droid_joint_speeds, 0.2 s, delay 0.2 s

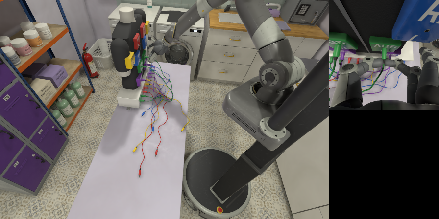R joints 8 52 18 90 40 15 -4, 797 156 218, 48 39 -79, 72 -69 9, 0, tips 0 -14 157, 30 100 173, 0 10 159, -30 100 173. Torso joints 960. Base. Camera -98 689 887, 51 -39 -76, -58 -81 3

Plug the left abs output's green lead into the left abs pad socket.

[0.00, 0.00, 0.00, 0.00, 0.00, 0.00, 0.00, 0.85, 0.000, -0.006, -0.002, 0.000, 0.026, -0.023, 0.000, 0.006, -0.001, 0.000, 0.026, -0.020, 0.000, -0.001, 0.000, 0.00]
